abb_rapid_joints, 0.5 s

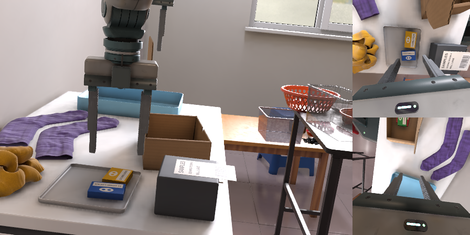R joints 98 47 -116 94 -86 69 -55, 635 -334 244, 0 0 -100, 98 17 0, 60. L joints 86 27 -123 90 86 -55 -13, 611 170 100, 0 -1 -100, -98 -19 0, 78. Torso joints 880. Camera 463 954 374, 5 -97 -25, -99 -8 9
T_ROB_R: MoveAbsJ [97.7,47.2,-116.1,93.9,-86.1,68.9,-55.1], vmax, fine, tool0;
T_ROB_R: g_MoveTo 59.7;
T_ROB_L: MoveAbsJ [86.5,27.1,-122.9,90.4,85.8,-55.2,-13.5], vmax, fine, tool0;
T_ROB_L: g_MoveTo 78.4;
Set_torso [880.3];

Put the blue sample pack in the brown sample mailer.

T_ROB_R: MoveAbsJ [97.7,47.2,-116.1,94.0,-86.2,68.9,-55.1], vmax, fine, tool0;
T_ROB_L: MoveAbsJ [83.1,26.1,-123.0,85.3,85.1,-53.3,-22.9], vmax, fine, tool0;
